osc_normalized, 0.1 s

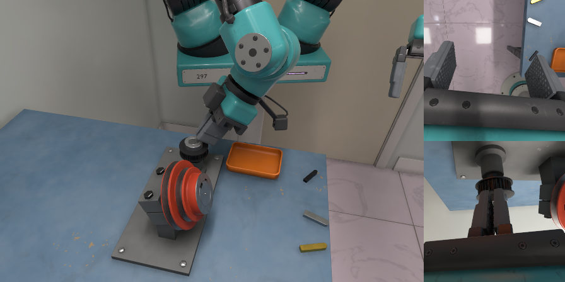R 571 -166 98, 9 -56 -82, 99 14 1, 5. L 661 159 231, 49 -15 -86, -44 -90 -9, 94. Camera 1033 -188 484, -75 5 -66, 6 100 0

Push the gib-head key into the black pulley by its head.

[0.000, 0.001, 0.013, -0.003, -0.002, 0.000, 1.00, 0.000, -0.001, 0.000, 0.000, 0.000, 0.000, -1.00]
